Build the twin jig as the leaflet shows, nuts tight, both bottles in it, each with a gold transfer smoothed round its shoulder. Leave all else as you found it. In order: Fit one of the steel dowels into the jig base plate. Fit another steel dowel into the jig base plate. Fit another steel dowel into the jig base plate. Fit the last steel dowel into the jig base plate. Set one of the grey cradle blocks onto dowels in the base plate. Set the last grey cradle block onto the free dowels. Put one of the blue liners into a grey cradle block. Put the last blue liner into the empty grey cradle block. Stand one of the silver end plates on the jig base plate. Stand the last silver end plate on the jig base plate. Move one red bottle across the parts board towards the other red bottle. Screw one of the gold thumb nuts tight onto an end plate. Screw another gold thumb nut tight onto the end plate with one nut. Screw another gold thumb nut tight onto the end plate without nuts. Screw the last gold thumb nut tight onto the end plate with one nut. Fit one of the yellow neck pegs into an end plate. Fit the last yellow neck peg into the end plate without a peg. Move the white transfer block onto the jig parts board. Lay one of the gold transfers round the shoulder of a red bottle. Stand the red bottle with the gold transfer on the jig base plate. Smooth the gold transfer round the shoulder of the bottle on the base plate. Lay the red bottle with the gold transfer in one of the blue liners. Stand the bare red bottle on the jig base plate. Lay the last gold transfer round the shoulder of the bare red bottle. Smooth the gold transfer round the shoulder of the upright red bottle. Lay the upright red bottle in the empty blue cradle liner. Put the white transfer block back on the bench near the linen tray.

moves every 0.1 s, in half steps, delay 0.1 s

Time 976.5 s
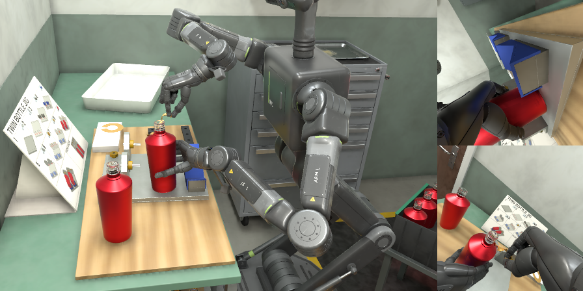C527 R472628545475597496405475482000t514534624i517547624m506544569r490541561l479540555e476582625 L466666530406534492507496400071t517496625i522407628m505414626r487410621l473395602e562662454

R501494503
Li498528500l499501501
hold
hold
Li499524501l500502501
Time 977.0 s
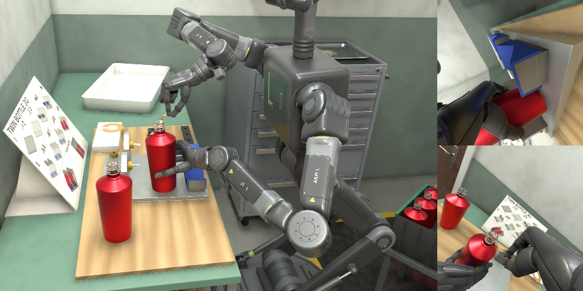C527 R472628545475597496405475482000t514534624i517547624m506544569r490541561l479540555e476582625 L466666530406534492507496400069t517496625i521409628m505413626r487410621l472396602e562661454

hold
hold
Li499528501
hold
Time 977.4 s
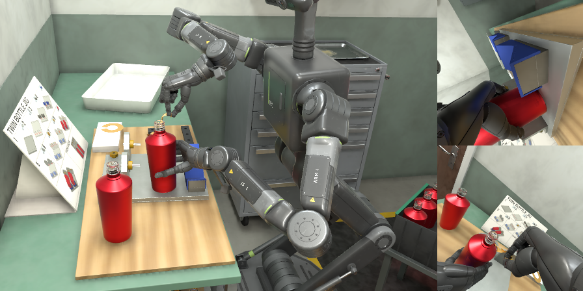C527 R471628545475597496405475482000t514534624i517547624m506544569r490541561l479540555e476582625 L466666530406534492507496400071t516496625i522406628m505413626r487410621l473397603e562661454

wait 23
Lt500450491i498529500l499500500
hold
hold
Li498524500
hold
hold
hold
hold
hold
hold
hold
hold
hold
hold
hold
hold
hold
hold
hold
hold
hold
hold
hold
hold
hold
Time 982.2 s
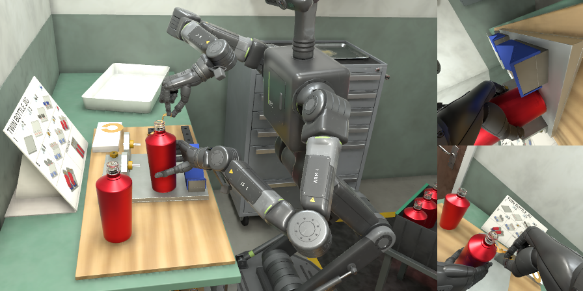C527 R471628545475597496405475482000t514534624i517547624m506544569r490541561l479540555e476582625 L466666530406534492507496400069t516496625i521409628m505413626r487410621l472397603e562661454

hold
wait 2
Lm500522494l501501501
hold
hold
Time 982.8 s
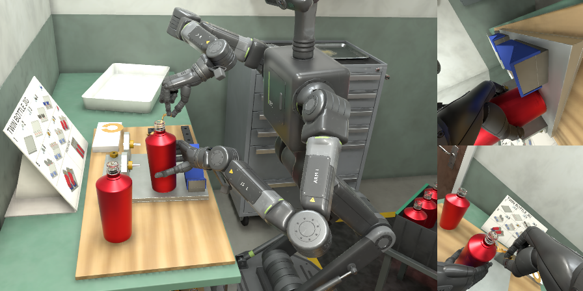C527 R471628545475597496405475482000t514534624i517547624m506544569r490541561l479540555e476582625 L466666530406534492507496400069t517496625i521409628m505413626r487410621l473397603e562661454

hold
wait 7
Lt498451491i500523501l500502501
hold
hold
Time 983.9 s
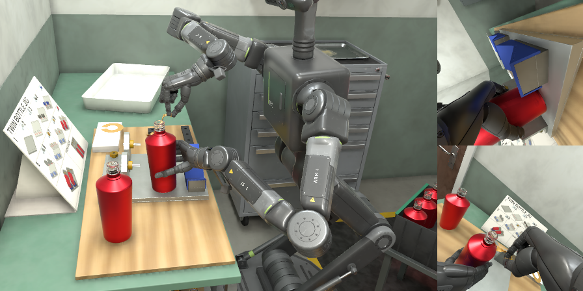C527 R471628545475597496405475482000t514534624i517547624m506544569r490541561l479540555e476582625 L466666530406534492507496400070t517496625i522408628m505413626r487410621l473398603e562661454

Li499526500l499500500
R504500499499500502500
R508502495499500504500
R510504491500500506500 Li499523501
R510506489500500506500
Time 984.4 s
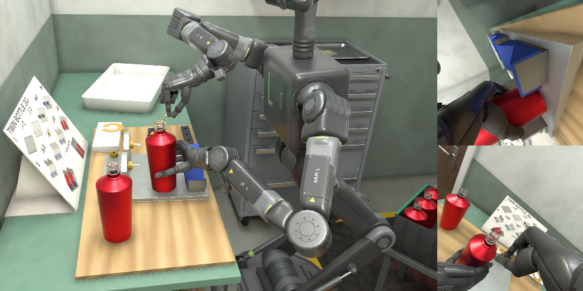C527 R472628544473596495405473482000t514534624i517547624m506544569r490541561l479540555e476582623 L466666530406534492507496400069t516496625i522410628m505413626r487410621l472397603e562661454

R510506489498500506500
R512506491499500504500e505490481 Li499527500
R512504491499500504500e509480480
R510502491498500506500e509480482
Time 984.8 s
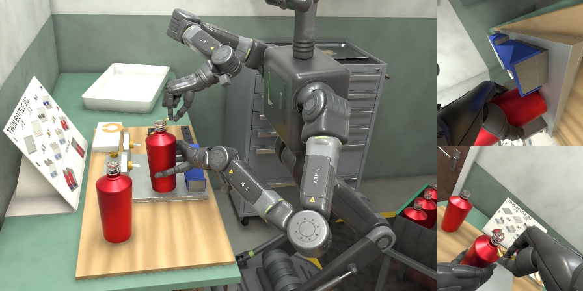C527 R474630542470595495407469482000t514534624i517547624m506544569r490541561l479540555e477580619 L466666530406534492507496400070t516496625i522409628m505413626r487410621l472397603e562661454

R510506489500500506500e509484476 Li499523500l500501501
R509504488499500508500
R509504488497498508500
R508502490497498509500
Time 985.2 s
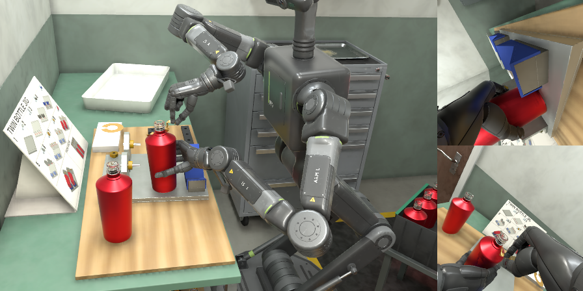C527 R475631539465593494408464482000t514534624i517547624m506544569r490541561l479540555e479578614 L466666530406534492507496400069t516496625i522410628m505413626r487410621l472396603e562661454

R508502490498498512500
R509502488498498512500 Li499522501l500503502
R507502486498498512500
R507504488498498512500
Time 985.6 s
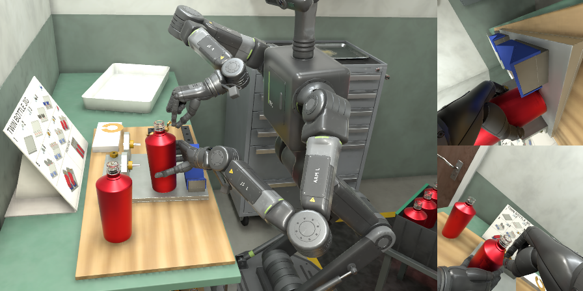C527 R476632536458590492412457481000t514534624i517547624m506544569r490541561l479540555e479578609 L466666530406534492507496400070t517496625i522409628m505413626r487410621l472397603e562661454

R504502489496496511500 Li499526500l501502501
R504502489497496509500
R502502488499496508500
R498502489500496506500 Li499523500
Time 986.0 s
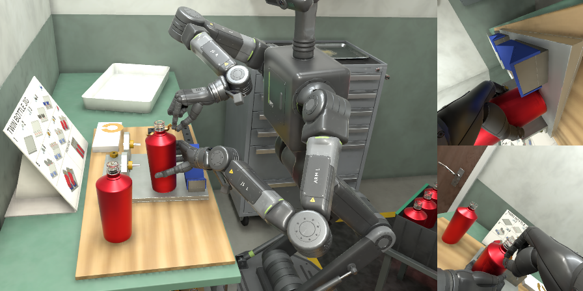C527 R477633532451587489416450480000t514534624i517547624m506544569r490541561l479540555e480579605 L466666530406534492507496400069t516496625i522410628m505414626r487410621l473397603e562661454

R496502488499496504500
R496502488499496504500
R498500489499496504500
R498500489499496504500
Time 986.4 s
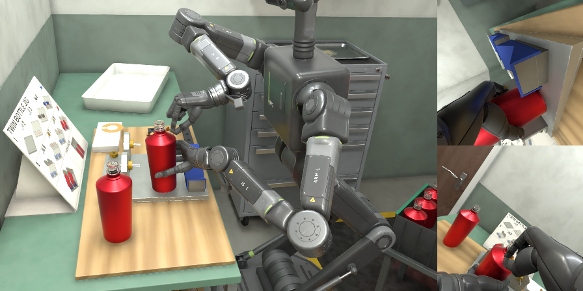C527 R475634529449585487418447478000t514534624i517547624m506544569r490541561l479540555e480579603 L466666530406534492507496400069t517496625i522410628m505413626r487410621l473397603e562661454

R498500493499498504500
R499500497
hold
hold
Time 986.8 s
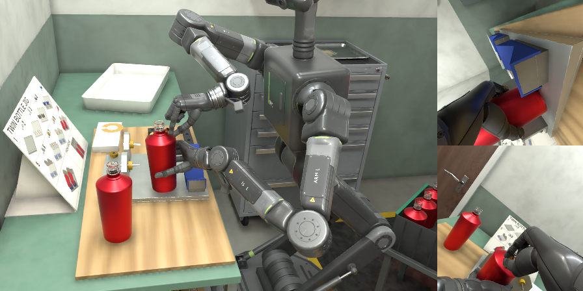C527 R475634527448584486419446477000t514534624i517547624m506544569r490541561l479540555e480580602 L466666530406534492507496400069t517496625i522410628m505413626r487410621l473397603e562661454

hold
hold
hold
hold
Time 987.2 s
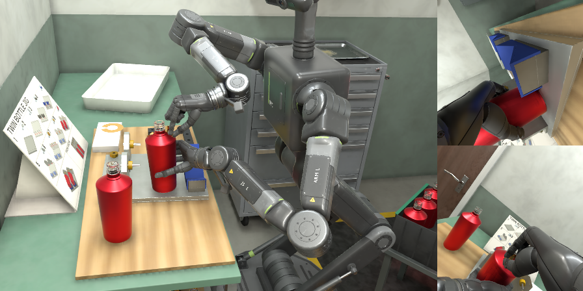C527 R475634527448584486419446477000t514534624i517547624m506544569r490541561l479540555e480580602 L466666530406534492507496400069t517496625i522410628m505413626r487410621l473397603e562661454

hold
hold
hold
hold
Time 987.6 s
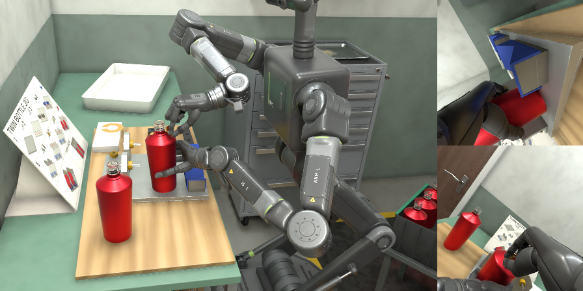C527 R475634527448584486419446477000t514534624i517547624m506544569r490541561l479540555e480580602 L466666530406534492507496400069t517496625i522410628m505413626r487410621l473397603e562661454

hold
hold
hold
hold
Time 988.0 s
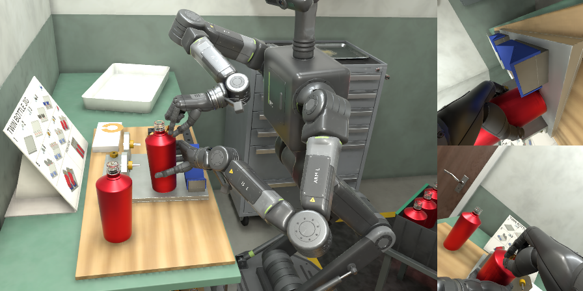C527 R475634527448584486419446477000t514534624i517547624m506544569r490541561l479540555e480580602 L466666530406534492507496400069t517496625i522410628m505413626r487410621l473397603e562661454

hold
R500500500
R499504497
R497506497
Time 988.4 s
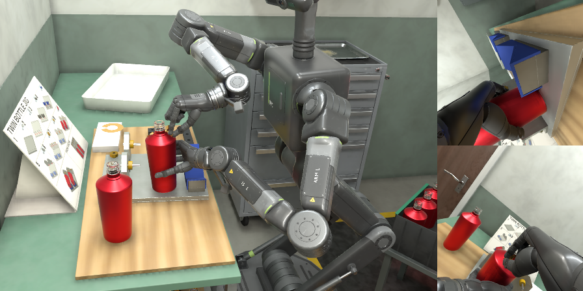C527 R474635527448584486419446477000t514534624i517547624m506544569r490541561l479540555e480580602 L466666530406534492507496400069t517496625i522410628m505413626r487410621l473397603e562661454

R497506497
Re496510499
R502500501
hold
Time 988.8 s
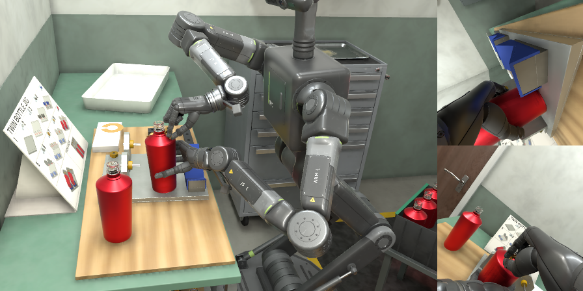C527 R474636526448584486419446477000t514535624i517547624m506544569r490541561l479540555e480582602 L466666530406534492507496400069t517496625i522410628m505413626r487410621l473397603e562661454

hold
hold
Rt501503499i500501500m500500501r500500501l500500501
Rt501501500i499508501m500500504r500500502l500500502
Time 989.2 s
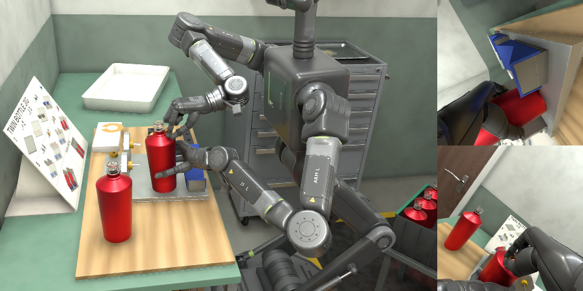C527 R474636526448584486419446477000t514535624i517547624m506544569r490541561l479540555e480582602 L466666530406534492507496400069t517496625i522410628m505413626r487410621l473398603e562661454

Rt501499500i498512501m500500505r500498503
Ri499511501m500500504r500499503l500500502
Ri499506501
Rt501498501r500500502l500500501
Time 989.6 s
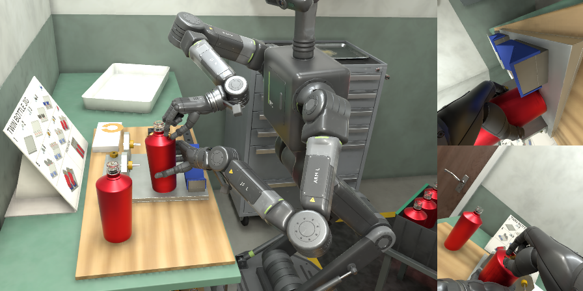C527 R474636526448584486419446477001t514535624i516559625m506544574r491540564l478540558e480582602 L466666530406534492507496400069t517496625i522410628m505413626r487410621l473398603e562661454

Rr500501501l501499502
Rt501497501
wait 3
R503498497e498510495
R503496492e496516494
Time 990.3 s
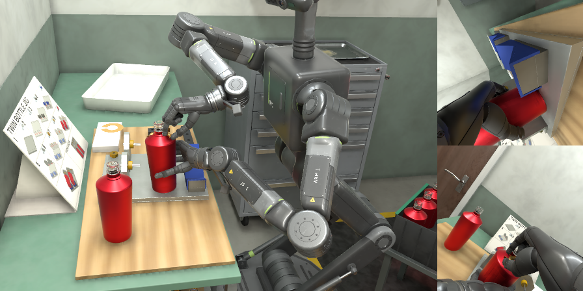C527 R474636526448584486419446477003t515534624i516560626m506544574r491540566l479539560e480582601 L466666530406534492507496400069t517496625i522410628m505413626r487410621l473398603e562661454

R502496490e493522495
R502496488e494522494
R504494489t500501500e497516490
R506490489e500514489
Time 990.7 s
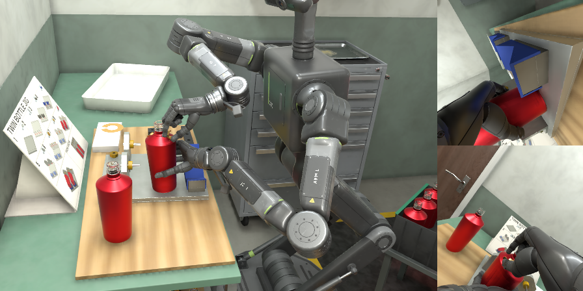C527 R474635523448584486419446477004t515532625i516560626m506544574r491540566l479539560e479587600 L466666530406534492507496400069t517496625i522410628m505413626r487410621l473397603e562661454

R509486488e500514487
R511484487e500514487
R514480486
R515480488
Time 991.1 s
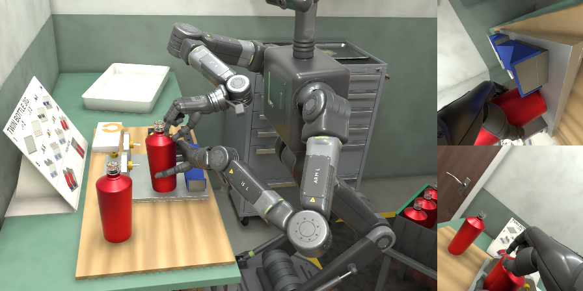C527 R476632520448584486419446477004t515533625i516560626m506544574r491540566l479539560e479589597 L466666530406534492507496400069t517496625i522410628m505413626r487410621l473397603e562661454

R511486493
hold
hold
hold
hold
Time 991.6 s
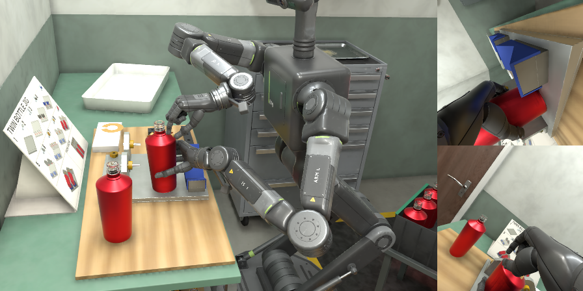C527 R477631518448584486419446477004t515533625i516560626m506544574r491540566l479539560e480588596 L466666530406534492507496400069t517496625i522410628m505413626r487410621l473397603e562661454

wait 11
R498496495 Lt497450491i499522501l499501501
R494494487
R494492483
R494490483 Li499526501l500503501
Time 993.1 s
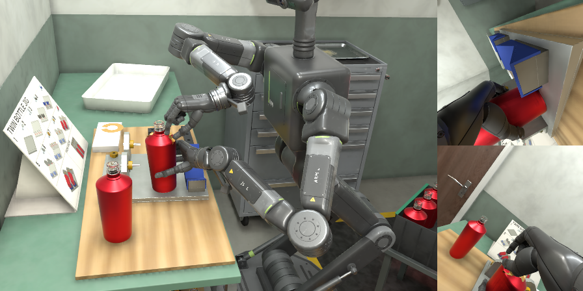C527 R476630516448584486419446477004t515533625i516560626m506544574r491540566l479539560e480588594 L466666530406534492507496400070t517496625i522408628m505413626r487410621l472397603e562661454

R494486487
R492480493
R492474497 Lt496450491i499528500l501503502
R492470499
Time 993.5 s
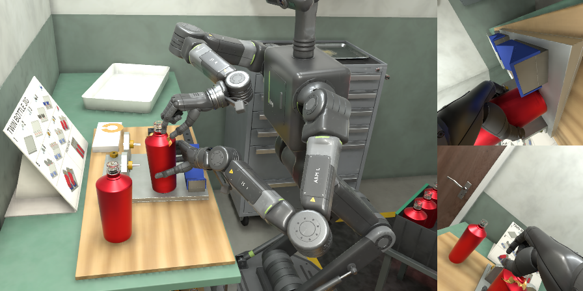C527 R474627513448584486419446477004t515533625i516560626m506544574r491540566l479539560e481587594 L466666530406534492507496400071t517497625i522408628m505414626r487410621l472399604e562661454

R493470502
R493472502 Li499524501l500501500
R497482503
Ll500498499
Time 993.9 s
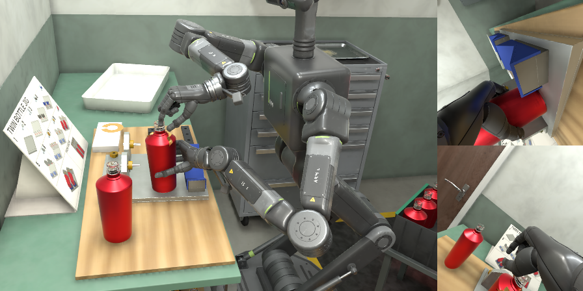C527 R472622513448584486419446477004t515533625i516560626m506544574r491540566l479539560e481585595 L466666530406534492507496400071t515497625i522407628m505414626r487410621l473400604e562661454

Li499529500l500502502
hold
Li499527500m500521495l499501500
Li499523500l500502501
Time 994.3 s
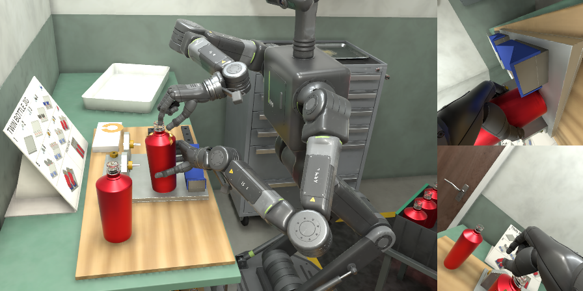C527 R472622513448584486419446477004t515533625i516560626m506544574r491540566l479539560e481585595 L466666530406534492507496400070t517497625i522410628m505414626r487410621l472399604e562661454

hold
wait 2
R491492518503496492500e493494525
R481488536505494485500e486490550
R468484552506492479500
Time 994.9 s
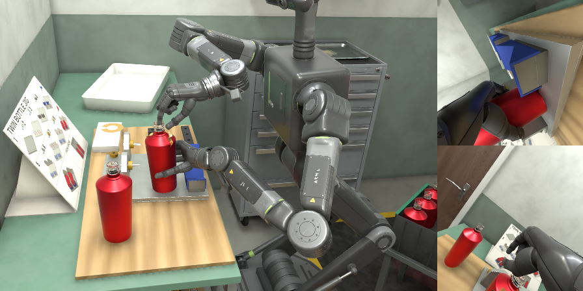C527 R470622516452587487417451474004t515533625i516560626m506544574r491540566l479539560e479584601 L466666530406534492507496400070t517497625i522410628m505414626r487410621l472399604e562662454

R464482559507492475500
R458486562510492474500
R457490559510490474500
R452498555509490476500
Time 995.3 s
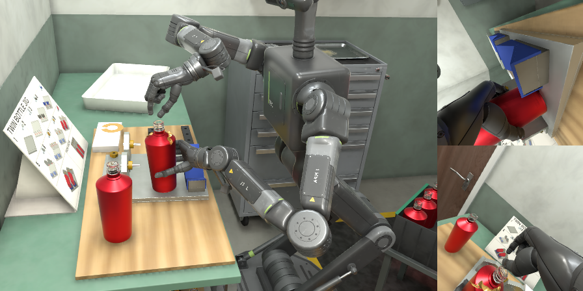C527 R462619528470595490411469466004t515533625i516560626m506544574r491540566l479539560e475586618 L466666530406534492507496400070t517497625i522410628m505414626r487410621l472399604e562661454

R449506552508492477500e496512564
R448508549508492477500
R448510549508492479500
R451520546507494481500
